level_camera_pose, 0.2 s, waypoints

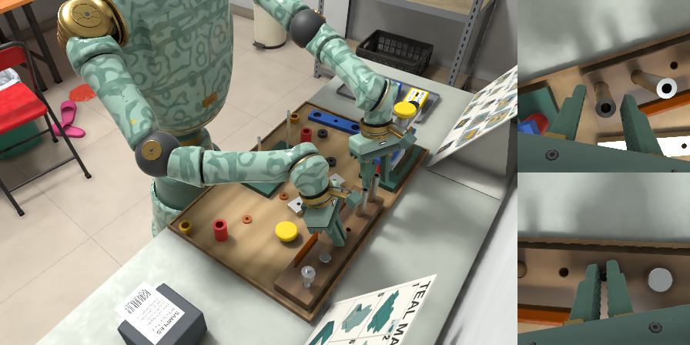R 149 761 549, 39 91 -17, -38 0 -92, 9. L 245 715 677, 10 97 -24, -92 0 -38, 38. Base. Camera 822, -3 71 70, 100 4 0
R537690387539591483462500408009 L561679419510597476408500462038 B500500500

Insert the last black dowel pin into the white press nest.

R537690387539591483462500408000
